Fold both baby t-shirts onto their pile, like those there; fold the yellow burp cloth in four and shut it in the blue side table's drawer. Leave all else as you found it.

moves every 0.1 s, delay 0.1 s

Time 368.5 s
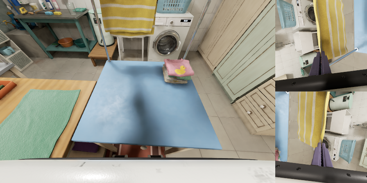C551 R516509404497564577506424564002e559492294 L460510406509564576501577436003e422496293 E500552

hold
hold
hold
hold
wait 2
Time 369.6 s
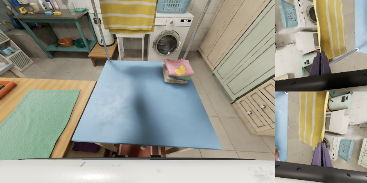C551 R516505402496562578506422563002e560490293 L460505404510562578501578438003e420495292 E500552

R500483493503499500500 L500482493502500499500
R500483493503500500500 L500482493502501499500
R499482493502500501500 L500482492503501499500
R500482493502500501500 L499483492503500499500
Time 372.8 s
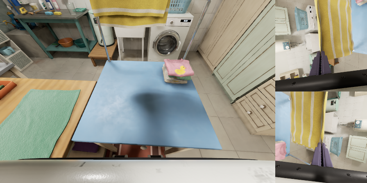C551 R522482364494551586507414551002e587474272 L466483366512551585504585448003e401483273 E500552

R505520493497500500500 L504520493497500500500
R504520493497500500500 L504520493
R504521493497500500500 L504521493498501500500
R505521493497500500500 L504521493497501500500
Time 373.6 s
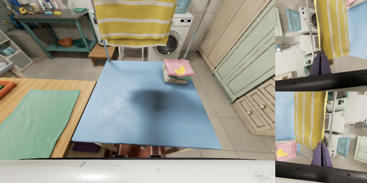C551 R526501358494558581507419558002e596479272 L470501359512558581503581442003e398487274 E500552

R504520494497500500500e508505499 L504521494497500500500
R504520494e508505500 L504520495497500500500
R503520496498500500500e507505501 L503519496
R503520497497500500500e505505501 L503519497498500500500
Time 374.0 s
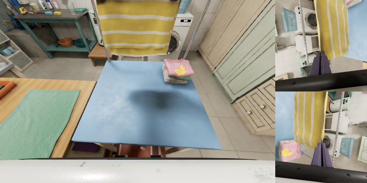C551 R528510355494561579507421561002e599481271 L471510357512561578503579439003e397489275 E500552

R502519498 L502520498498500501500
R502518498498500500500 L502519498498500501500
R503519498 L502518499498500500500e499502501
R502519499498500500500 L502519499
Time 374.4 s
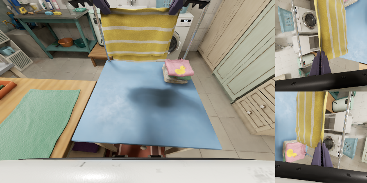C551 R529518354494563577507423563002e601483272 L473518356512563577502577436003e396491276 E500552

R502519499498500500500 L502519499498501500500
R502519499498500500500 L502519499
R502519499498499500500 L502518499498500500500
R502518499498500500500 L502518499498500500500
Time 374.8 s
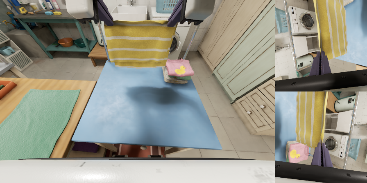C551 R530527354494565576507425565002e603486273 L473527356512565575502576435003e396493277 E500552

R502518499498500501500 L503519499498500500500
R502519499 L502519499498500500500
R502519499498500500500 L502519499498500500500
R502518499498500500500e501503502 L502519499498500500500
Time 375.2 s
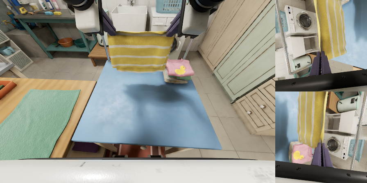C551 R531535353493567574507426567002e605489275 L474535355512567573502574432003e396495279 E500552

R502519499498500500500e501504502 L502519499
R502517499498500500500e502505503 L502517499498500500500
R501511499e501503502 L501510499
hold
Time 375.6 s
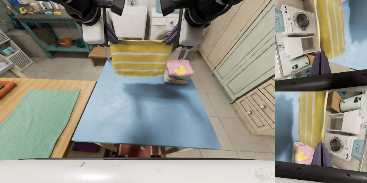C551 R532543353493569572507428569002e605491276 L475543355512569572502572431003e396498281 E500552

hold
L500500500
hold
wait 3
R498507502 L498506502
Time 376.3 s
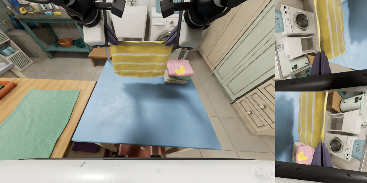C551 R532543353493569572507428569002e605492276 L475544355512569571502572430003e396498282 E500552

R496513504499500500500 L496513503499500500500
R495516504498500500500 L495516504498500500500
R496515503498500500500 L495515504
R496515502 L496515502498500500500e498505501
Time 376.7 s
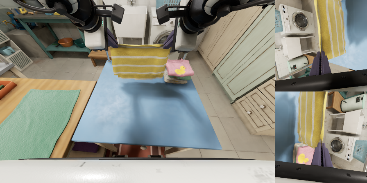C551 R530548354494570571507429570002e604493278 L474548356512570570502571429003e395501282 E500552

R496515500498500500500 L497515500e498503500
R497515496 L497515497498500500500
R498515493498499500500 L497515493498500500500
R499515490497499500500 L499515489498500500500
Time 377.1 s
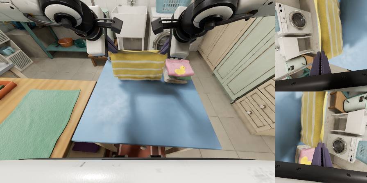C551 R529555354494572569507431572002e602495281 L472555356512572569502569428003e394503282 E500552

R500515488 L500515487497500501500
R500515486498500500500 L500515487497500501500
R500514486497500500500e500501500 L499514487497500500500
R499514486497500500500 L499514486497500500500
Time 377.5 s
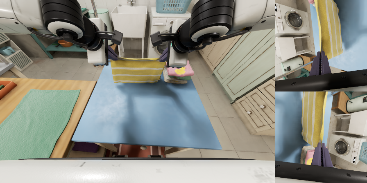C551 R528562349493574567506433574002e603497282 L472562351512574566501567425003e393505283 E500552

R498513486497500501500 L499514486497500500500
R499513486496500500500 L499513486497501500500
R500512485496500500500 L499512485496501500500
R499512485497500500500 L500512485496500500500
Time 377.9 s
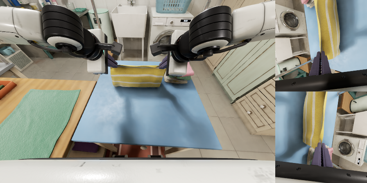C551 R528567343493577563507437577002e603497282 L472567345512577563501563423003e391507282 E500552

R499513485497500500500 L500513485497500500500e501500500
R500513486496500500500 L499513486497500501500
R500512485496500500500 L499512485496500500500
R500512486497499500500e499501500 L500513485496500500500
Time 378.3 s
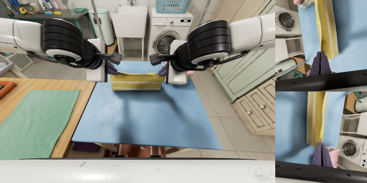C551 R528573336493580560507441580002e604499283 L471573338512580559500560420003e391507282 E500552

R499513486497499500500e499501501 L499513486497500500500
R499513486496500500500e499504503 L499512487497500500500
R499513487497500500500e499504503 L499512487497500500500
R499513488497500500500e499503503 L500513487497501501500
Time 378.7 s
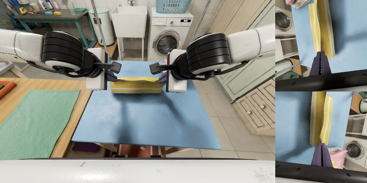C551 R528579330492583555506445583002e604500283 L471579332512582555501556417003e390509282 E500552

R499513487497500500500e499503503 L500513488497501501500
R500513487497500500500e499504503 L499513488497500500500
R500513488497500500500e499504503 L499513488497500500500
R499513488497500500500e499504504 L500513488497500500500
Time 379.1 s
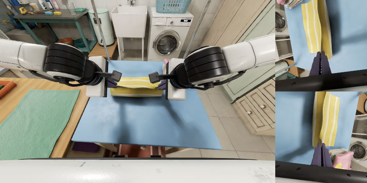C551 R527584324492585552506448585002e603501285 L471584326512585552500552415003e390511283 E500552

R499513488497500500500e499505504 L500513487497500500500
R500512488497500501500e498506503 L499513487497500500500
R500513488497499500500e499504503 L499513488497500500500
R500513488497499500500 L500513489497500500500
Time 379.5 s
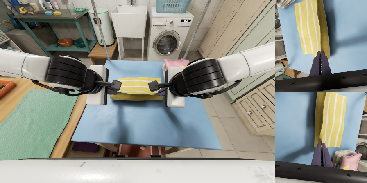C551 R527590319492587548506452587002e602504286 L471590321512587548500549413003e390513283 E500552

R499514488497500500500 L500514489496500500500
R499514489497500500500 L499513489496500501500
R499513490497500500500 L499514489497501501500
R500513489496500501500 L500514489497501500500
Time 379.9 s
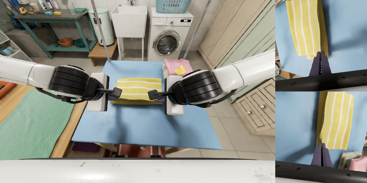C551 R527596314492589545506456589002e601506289 L471596316512589544500544410003e390516285 E500552

R500513490497500501500 L500513490497500500500
R500508494498500500500 L500507494
L500502498
hold
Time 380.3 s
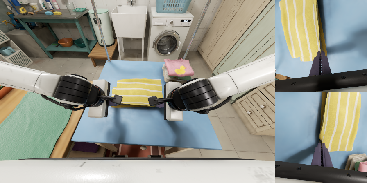C551 R527601310491591541506459591002e601509290 L471601312512591541499541409003e391518286 E500552

hold
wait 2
R500489506501500500500 L500489506501500500500
R500479512503500500500 L499478512502500500500e498485494
R500475514503500500500 L499475514503500499500
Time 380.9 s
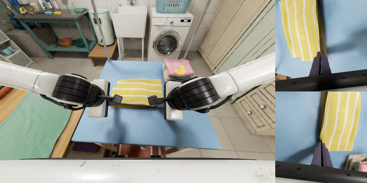C551 R527599311491591542506459591002e601508289 L471599313512590541499542409003e390518285 E500552

R500475514503500500500e502486491 L500476514503500499500
R500476514503500500500e501487492 L500476515503500500500
R500477515503500500500e501490493 L500477515503499500500
R500479516503501500500e501491494 L500479516503499500500
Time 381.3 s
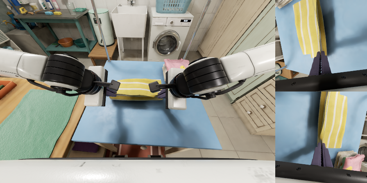C551 R527588317491588546506455589002e603502285 L470589319512588545499546411003e389512282 E500552

R500480517503500500500e500493494 L500480517503500500500
R500481517503500499500e500494496 L501481517503500500500
R501482517503500500500e499495496 L501481517503500500500
R501482518503500500500 L500482517503500500500
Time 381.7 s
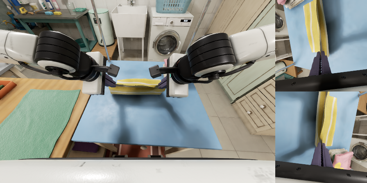C551 R527579324492586550506451587002e603499283 L470579326512586549500550413003e389508281 E500552

R500482518503500500500 L500483518503500500500
R500483518503500500500 L501483518503500500500
R501483518503500500500 L501482518503500500500
R501483518504501500500 L500482518503500500500
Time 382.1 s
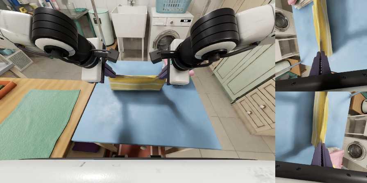C551 R527571332492584553506447585002e604497282 L471571334512584553500553415003e390506280 E500552

R500483518504501500500 L500483518503500500500
R500483518503500500500 L501484518504499499500
R500484518503500500500 L501484518504499499500
R501486519503500500500 L500485518503500500500e505494501
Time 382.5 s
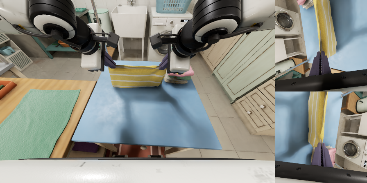C551 R527564340492582557507443582002e603496281 L471564342512581557501557418003e391504281 E500552

R501487519503500499500 L500486519503500500500e505494501
R500487519503500500500 L500488520503500500500e506497503
R500488520503500500500 L500489520503500500500e505499503
R501489520503500500500e495497502 L501488520503500500500e505499503
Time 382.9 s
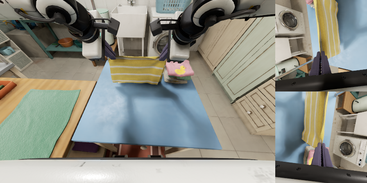C551 R527557349493579561506440580002e602495282 L471558351512579560501561420003e393503282 E500552

R501489520504500500500e495497502 L501488520503500500500e506499504
R500488520504500500500e495498503 L500489520503500500500e505499503
R500489520503500500500e494500504 L500489520503500499500e505499503
R501488520503500500500e494500504 L500489520503500499500
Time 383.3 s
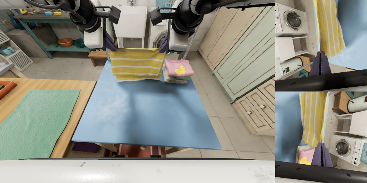C551 R527552358493576564506436577002e600494283 L471552360512576563501564423003e396502283 E500552

R501489519503500500500e495500503 L501489518504500500500
R500494511 L501493511
R500498503
hold
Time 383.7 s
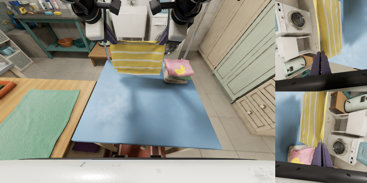C551 R527548365493574566506434575002e598494284 L471548367512574566501567426003e398501285 E500552

hold
hold
hold
hold
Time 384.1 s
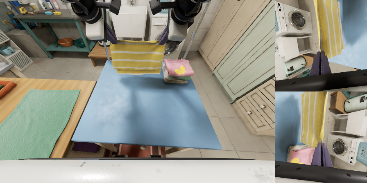C551 R527548365493574567506434574002e598494284 L471548367512574567501567426003e398501285 E500552

hold
hold
hold
hold
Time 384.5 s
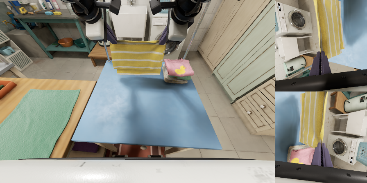C551 R527548365493574567506434574002e598494284 L471548367512574566501567426003e398501285 E500552

hold
hold
hold
hold
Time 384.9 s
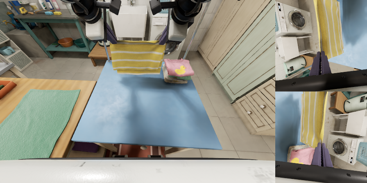C551 R527548365493574567506434574002e598494284 L471548367512574566501567426003e398501285 E500552

hold
hold
hold
hold
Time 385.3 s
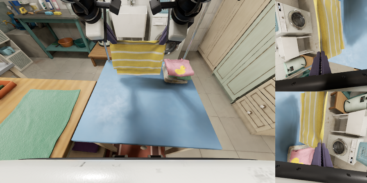C551 R527548365493574567506434574002e598494284 L471548367512574566501567426003e398501285 E500552

hold
hold
hold
hold
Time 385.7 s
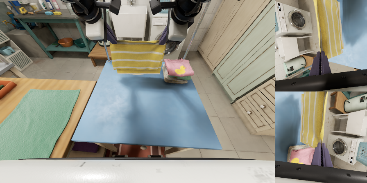C551 R527548365493574567506434574002e598494284 L471548367512574566501567426003e398501285 E500552

hold
hold
hold
hold
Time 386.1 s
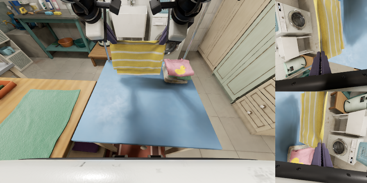C551 R527548365493574567506434574002e598494284 L471548367512574566501567426003e398501285 E500552

hold
hold
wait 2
R500502494 L499501494
R499503488 L499503488
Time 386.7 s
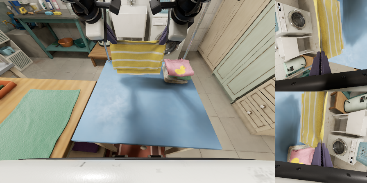C551 R527548365493574567506434575002e598494284 L471548367512574566501567426003e398501285 E500552

R499503486 L500503486499500500500
R500503486499500500500 L500503486
R500503486 L499503486
R499503486 L499503486
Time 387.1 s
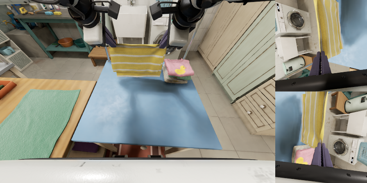C551 R527550359493575566506434575002e600494282 L471550360512574566501566425003e396501283 E500552

R499504486 L499504486499500500500
R500505486499501500500 L499505486
R500506485498500500500 L500506485499500500500
R499508484498500500500 L500508484498500500500
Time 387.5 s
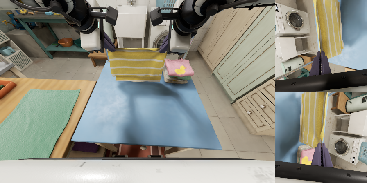C551 R527552352493575566507435575002e601493281 L471552354512575565501566424003e393502281 E500552

R499509483498500500500e501497497 L499509484497500500500
R499510483497500500500 L499510484497500500500
R500510483497500500500 L500510483498500501500
R500510484498500500500 L500511483498500501500e498498497
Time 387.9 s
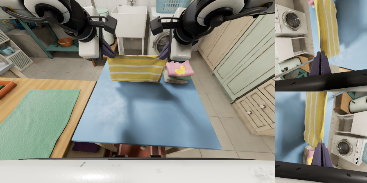C551 R527556345493577563507438578002e602493280 L470556347512577562501563422003e391502280 E500552

R500510484498500500500 L499510484497500500500e498499497
R500510484497500500500 L499510484e497502498
R499511485497500500500 L500512484497500500500e498502499
R499512485497500500500 L500512485497500500500e499502500
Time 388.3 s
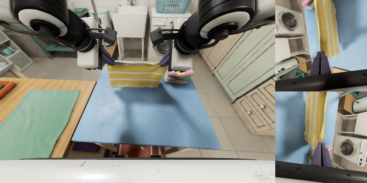C551 R527560338493580560507440580002e603493279 L470560339512579560501560420003e390503279 E500552

R500513486497500500500 L499512486497500500500e498502499
R500513486497499500500 L499513486497501500500
R500513486497499500500 L500513486497501501500
R499512486497500500500 L500512486497500500500
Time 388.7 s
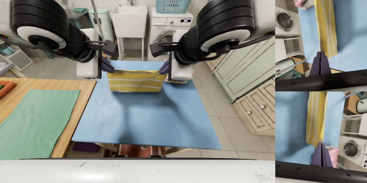C551 R526566331492582557506444582002e604494280 L470566333513582556500557418003e389504278 E500552

R499512486497500500500 L500512487497500500500
R499512486497500500500 L499513487497500500500
R500513487497500500500 L499513487497500500500
R500514487497500500500 L500513486497500500500
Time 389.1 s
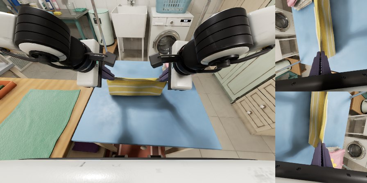C551 R526571325492584553506447585002e604496281 L470572327512584553500553415003e388505279 E500552

R499515487497500500500e498502503 L500514487497500500500
R499515488497500500500e499501503 L500516488497501501500
R499515488497500500500e497504505 L499516489497500501500
R500517489497500500500e498507506 L500516489497500500500
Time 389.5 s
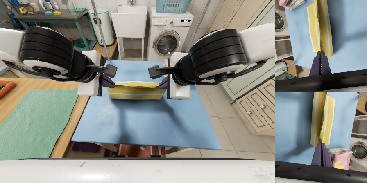C551 R526578319492586550506451587002e603497282 L470578321512586549499549413003e388507279 E500552

R500517489497499500500e499506505 L500517489497500500500
R499516489497499501500e498506504 L499517488497500500500
R499517489497500501500e497507505 L499516489497500500500
R500517489497500500500e497508506 L499517490497500500500
